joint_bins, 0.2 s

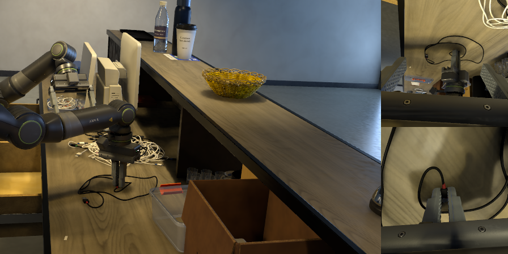R joints 62 -15 37 -1 -94 -27, 644 34 17, 2 0 -100, -80 60 -2, 9. L joints 31 40 104 81 -101 -40, 531 250 174, 17 -62 -76, 97 26 0, 110. Torso joints 676. Camera 406 -1380 600, 29 92 -27, 96 -27 9

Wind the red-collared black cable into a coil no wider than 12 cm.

124 128 134 127 121 207 0 128 128 128 128 128 128 255 128
